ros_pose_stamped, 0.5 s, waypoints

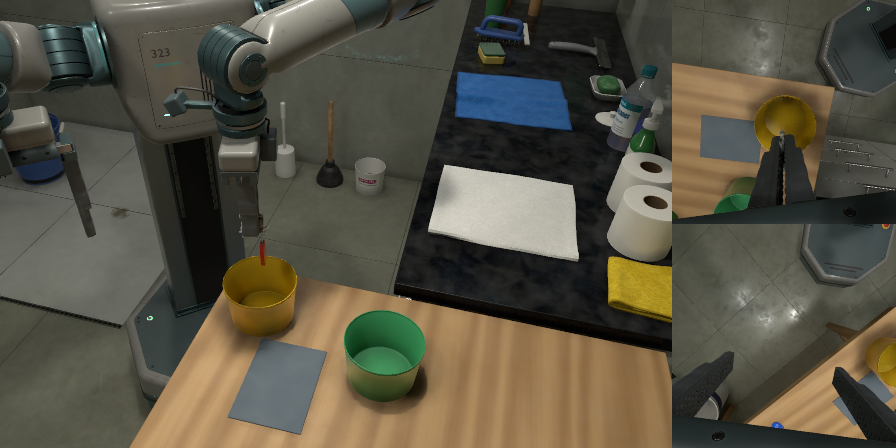R 570 -326 260, 0 0 -100, 0 100 0, 128. L 584 -42 197, 0 0 -100, -91 41 0, 4. Camera 1232 -225 742, -69 35 -63, 43 90 2
right_pose: {position: {x: 0.5698, y: -0.3257, z: 0.2598}, orientation: {x: -0.001, y: -1.000, z: -0.001, w: 0.001}}
right_gripper: {position: 0.1280}
left_pose: {position: {x: 0.5836, y: -0.0416, z: 0.1968}, orientation: {x: -0.544, y: 0.839, z: -0.002, w: 0.001}}
left_gripper: {position: 0.0040}

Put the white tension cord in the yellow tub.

right_pose: {position: {x: 0.5698, y: -0.3255, z: 0.2597}, orientation: {x: -0.001, y: -1.000, z: 0.000, w: 0.001}}
left_pose: {position: {x: 0.5825, y: -0.0407, z: 0.1496}, orientation: {x: -0.544, y: 0.839, z: -0.002, w: 0.001}}
left_gripper: {position: 0.0000}
